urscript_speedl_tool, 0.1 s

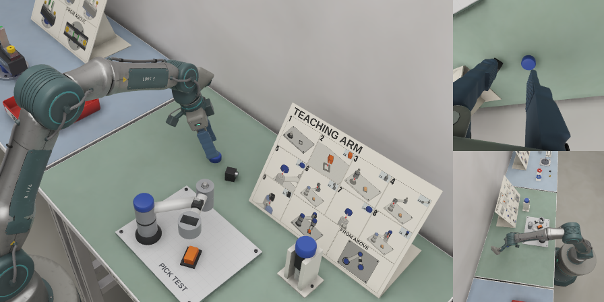R -45 1054 1112, 30 95 6, -14 -2 99, 55. Base. Camera 1134, 0 70 71, 100 0 0

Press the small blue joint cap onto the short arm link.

speedl(in_tool([0.001, 0.068, 0.097, -0.09, -0.05, -0.47]), a=5)
rq_move(98)
set_base([0.000, 0.000, 0.00])
